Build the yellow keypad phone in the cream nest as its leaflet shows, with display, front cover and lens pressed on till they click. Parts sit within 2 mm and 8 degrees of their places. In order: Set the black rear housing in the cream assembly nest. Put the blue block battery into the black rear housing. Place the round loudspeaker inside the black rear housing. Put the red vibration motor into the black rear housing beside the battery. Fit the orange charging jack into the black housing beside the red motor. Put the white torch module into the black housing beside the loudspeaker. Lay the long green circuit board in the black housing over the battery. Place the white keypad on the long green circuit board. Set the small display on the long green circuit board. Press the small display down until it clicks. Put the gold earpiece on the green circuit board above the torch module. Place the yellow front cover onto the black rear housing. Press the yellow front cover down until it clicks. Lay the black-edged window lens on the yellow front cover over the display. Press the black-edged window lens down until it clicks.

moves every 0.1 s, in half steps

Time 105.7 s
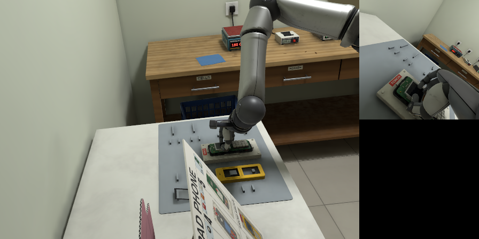C531 R517644451474597498495500600009t514524589i515553591m506537563r492534555e552551477

R502520499t500503499i501495499m500500497
Rr500500497
R500516500t500503500m500500497
Ri500500501m500500497r500500498
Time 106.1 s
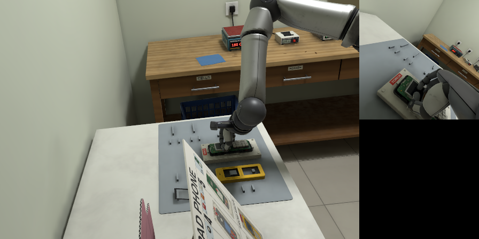C531 R517645451474597498495500600003t515527587i516548589m506537559r492534552e552552476

Rt499500502i499502502r500500498
Ri499503502m500500497r500500498
Rt499498503i499504503m500500499r500501499
R501508502
R501500502t500497503i499505503m500500502r500500502
R504488505t500496503i499506503m500500504r500499504
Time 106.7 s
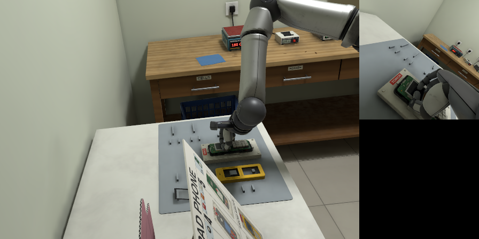C531 R517645451474597498494500600001t515529587i516548589m506537556r492535550e552552477

R511474511t499496503m500500505r500499505
R526464524t499496502i499504502m500500504
R546460542
R567470562t500499500
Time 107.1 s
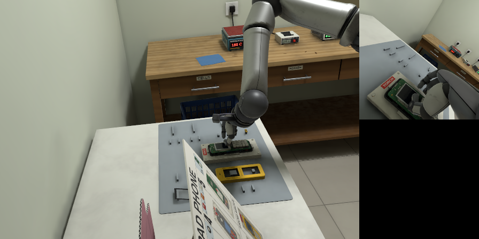C531 R519641454475597498495500600008t514525591i515554592m506537561r492534555e556549482

R580482579e583508599
R586492583e595524602
R584498579502500499500e605536599
R575504565
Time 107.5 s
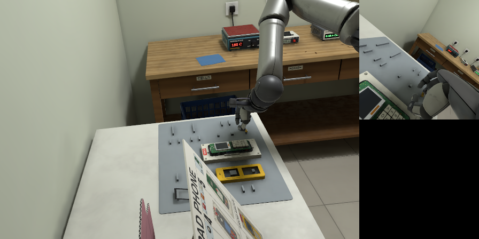C531 R533638468474597498495500600009t515524591i514555592m506537562r492534556e571551498

R561510552
R542516537
R525520525e529512519
R512518515
